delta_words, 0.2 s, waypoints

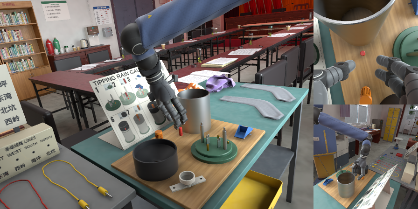R 22 360 785, 27 95 18, 50 2 -86, 41, tips 0 -33 177, 15 31 178, -15 31 178. Camera 456, -4 35 94, 99 12 0

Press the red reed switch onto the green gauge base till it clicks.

R down 5 away 11 cw 1 close 1t500500500i500501500m500501500
